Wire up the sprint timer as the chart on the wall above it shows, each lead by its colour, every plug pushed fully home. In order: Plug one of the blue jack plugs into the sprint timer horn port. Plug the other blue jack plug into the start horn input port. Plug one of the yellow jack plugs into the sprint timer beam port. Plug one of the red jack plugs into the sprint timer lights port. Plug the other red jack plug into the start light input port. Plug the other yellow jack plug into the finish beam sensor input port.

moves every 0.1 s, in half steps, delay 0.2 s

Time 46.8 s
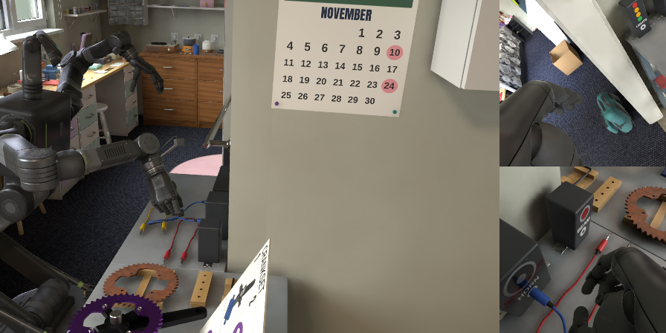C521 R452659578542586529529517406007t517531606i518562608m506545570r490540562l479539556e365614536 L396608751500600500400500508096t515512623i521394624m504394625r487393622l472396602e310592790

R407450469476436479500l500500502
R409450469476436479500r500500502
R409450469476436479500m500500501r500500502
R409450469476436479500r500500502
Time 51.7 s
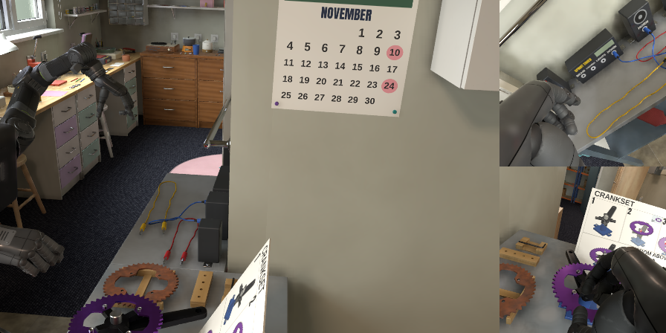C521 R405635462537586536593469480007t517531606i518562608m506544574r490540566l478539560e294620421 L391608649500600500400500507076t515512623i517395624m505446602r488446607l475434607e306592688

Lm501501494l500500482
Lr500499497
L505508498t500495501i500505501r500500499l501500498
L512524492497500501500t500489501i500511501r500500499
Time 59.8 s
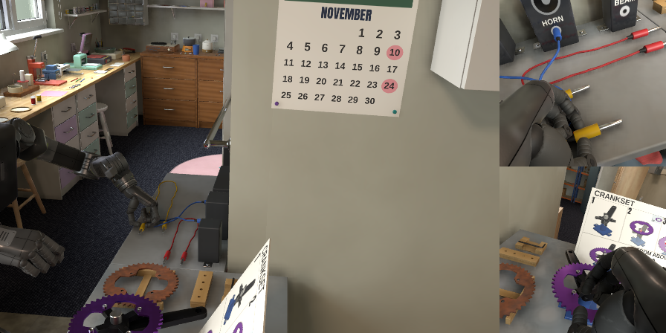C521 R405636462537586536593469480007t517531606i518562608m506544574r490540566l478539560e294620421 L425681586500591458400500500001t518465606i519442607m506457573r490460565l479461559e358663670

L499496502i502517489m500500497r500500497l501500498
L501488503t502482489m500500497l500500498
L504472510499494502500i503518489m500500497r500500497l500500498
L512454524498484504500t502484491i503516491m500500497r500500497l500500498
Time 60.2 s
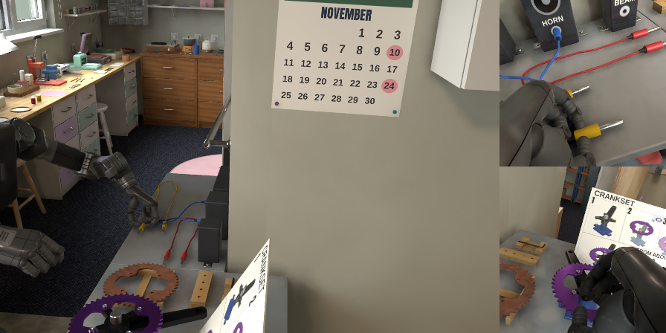C521 R405636462537586536593469480007t517531606i518562608m506544574r490540566l478539560e294620421 L424681586500591458400500500000t517464606i518442608m506456569r490460561l479461556e358663670

L522442548495470507500t502489494i503512493m500500497l500499498
L533442572494456510500t501492496i502509495m500500497r500499497l500499498
L544456594491446511500m500500497l500499498
L549474607493442512500l500499498
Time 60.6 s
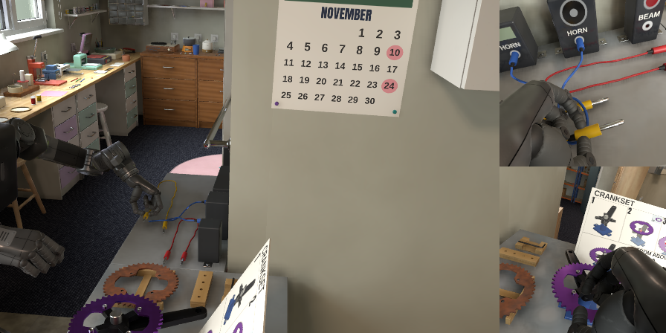C521 R405636462537586536593469480007t517531606i518562608m506544574r490540566l478539560e294620421 L429670595504589455402495481001t517465607i522442609m506456565r490460558l479460553e360658671

L553488614492440514500t501491495i500510494m500499498r499499499
L556496618490438513500t501489494i501511494l500499499
L556500616490438513500t501488493i502512492m500499499r499498499e501484509
L555500615493438512500t502486492i503514491
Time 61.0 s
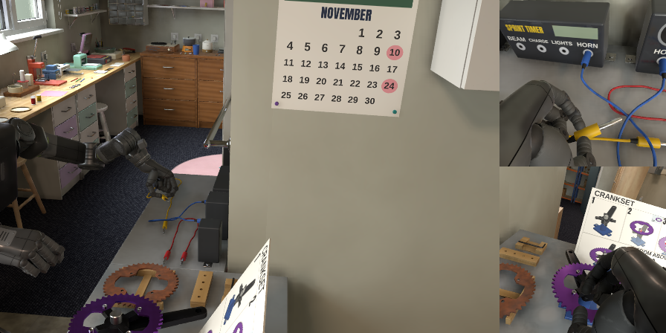C521 R405635462537586536593469480007t517531606i518562608m506544574r490540566l478539560e294620421 L438667614513588454415486449001t517465606i518442608m506456563r490459557l478459551e360655674

L556498618493438512500t502484491i504516490
L555500615492438514500t502482489i504517488
L556502607492438514500i504518488
L555510587493440512500
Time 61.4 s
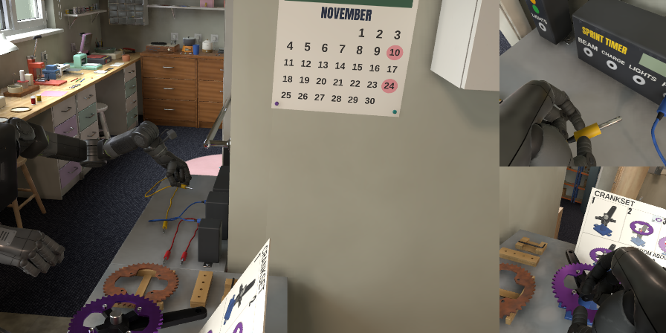C521 R405635462537586536593469480007t517531606i518562608m506544574r490540566l478539560e294620421 L451667640526586457451474417001t517465606i518442608m506455562r490457556l478458551e362652674

L549520559494446510500
L544526531494456509500
L535524510498470506500
L523518501
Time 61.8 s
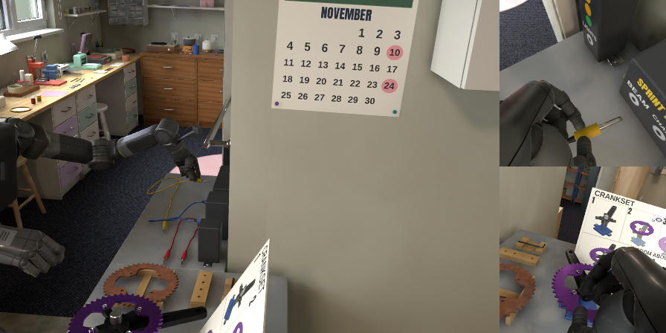C521 R405636462537586536593469480007t517531606i518562608m506544574r490540566l478539560e294620421 L460670654534586462483466407001t517465606i518442608m506455562r490457556l478458551e369652669

L512508498500494500500t501484490i503516489
Lt500489494i502512493r500499499
Lt500492496i502509495
hold
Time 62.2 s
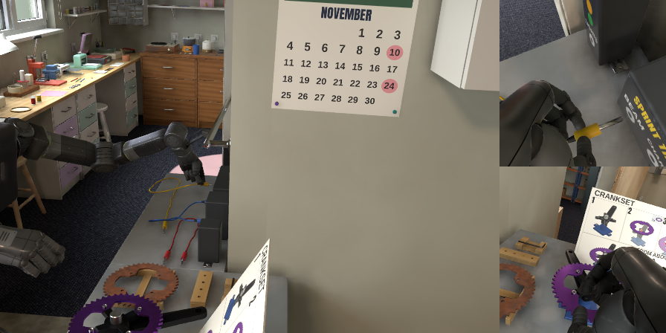C521 R405636462537586536593469480007t517531606i518562608m506544574r490540566l478539560e294620421 L465673654536587465494465407001t517465606i518442608m506455562r490457556l478458551e374652664

hold
hold
hold
L499498502
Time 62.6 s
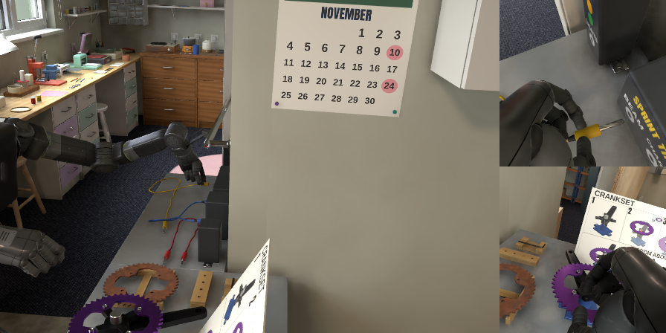C521 R405636462537586536593469480007t517531606i518562608m506544574r490540566l478539560e294620421 L465673654536587465494465406001t517465606i520442609m506455562r490457555l478458551e374652664

L501498503500498500500
L504498502502496501500
L506500500502494501500t500491495i500510494
L508500501500494500500
L510498502t500490494i501511493
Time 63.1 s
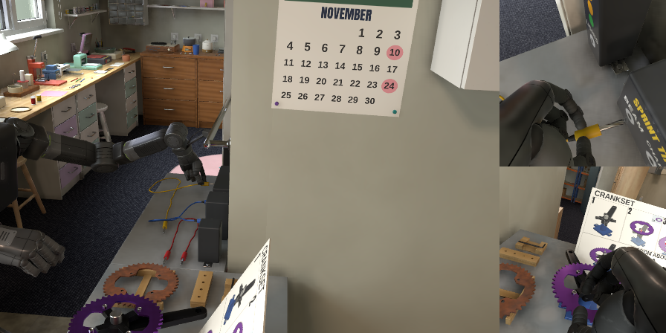C521 R405636462537586536593469480007t517531606i518562608m506544574r490540566l478539560e294620421 L465673654536587466495466406001t517465606i520442609m506455562r490457555l478458551e375652663

L510496502
L511498500
L509498499
L509498499t501490495
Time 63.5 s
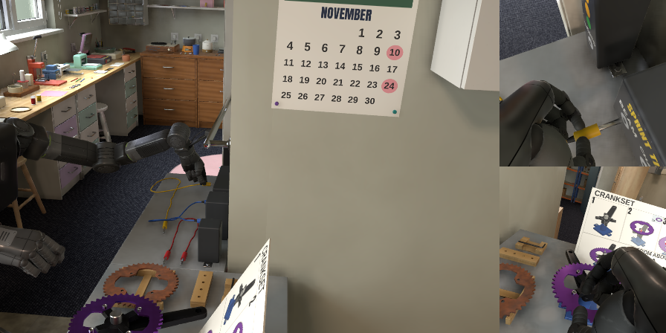C521 R405636462537586536593469480007t517531606i518562608m506544574r490540566l478539560e294620421 L467673655537587467497465406001t516465606i518442608m506455562r490457555l478458551e377651662

L510498502
L511498500
L511498500t501489495i503512493
Lt500491495i502511493
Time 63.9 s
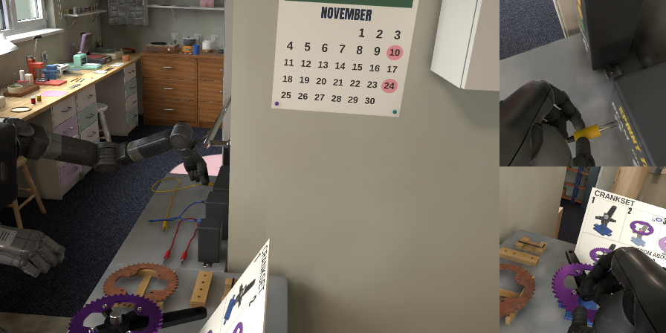C521 R405636462537586536593469480007t517531606i518562608m506544574r490540566l478539560e294620421 L470673654537587467497466406001t516465606i518442608m506455562r490457555l478458551e379651660

L506498500t501489495i501512493
L505498498500500500500t503487493i499513492
Lt504486493i503514491
Lt504484491i502516489
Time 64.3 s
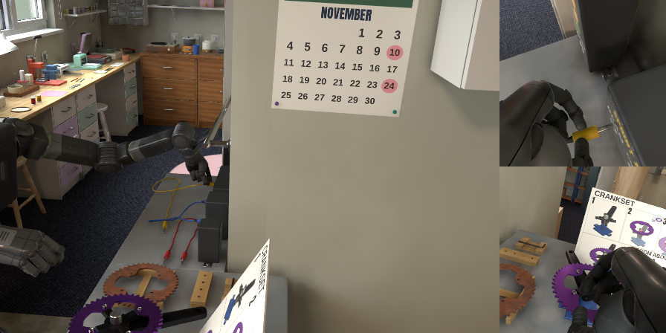C521 R405636462537586536593469480007t517531606i518562608m506544574r490540566l478539560e294620421 L471673654537587467498466406001t514465606i519442608m506455562r490457555l478458551e380650660

Lt505482490i504518487
hold
L506500500
L511500500
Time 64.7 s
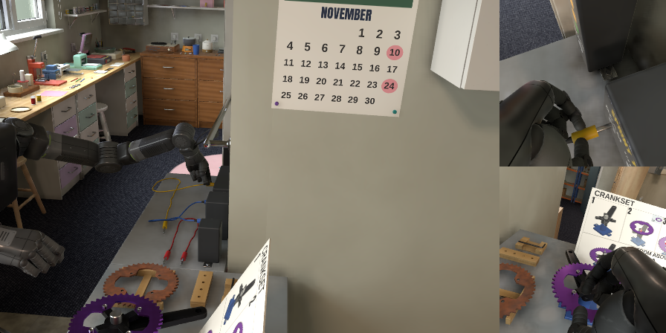C521 R405636462537586536593469480007t517531606i518562608m506544574r490540566l478539560e294620421 L471673654537587467498466406001t514465606i519442609m506455562r490457555l478458551e380650659

L517500500
L522500500
L520500499
L520500499
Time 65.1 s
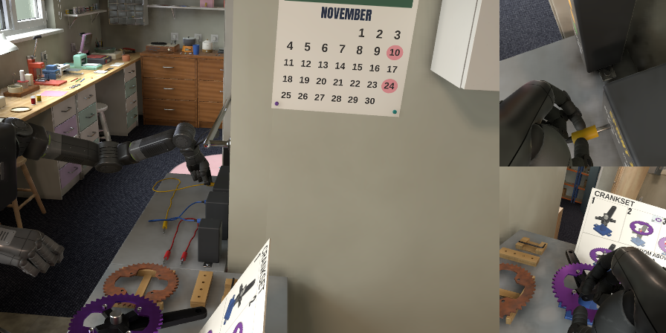C521 R405635462537586536593469480007t517531606i518562608m506544574r490540566l478539560e294620421 L472673654537587467498466406001t514465606i519442609m506455562r490457555l478458551e381649658

L524500499
L526500500
L528500501
L528500501
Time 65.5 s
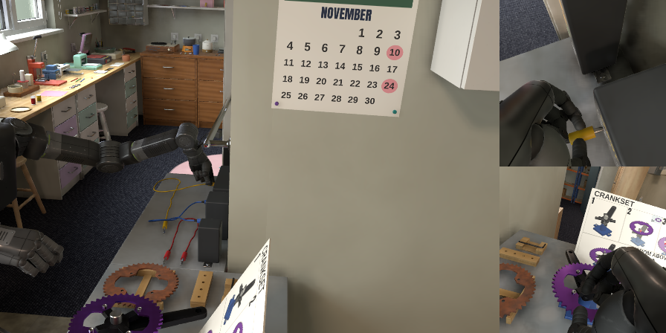C521 R405635462537586536593469480007t517531606i518562608m506544574r490540566l478539560e294620421 L474673654536587467498466406001t512464605i519442609m506455562r490457555l478458551e382649657

L524500499
hold
hold
hold
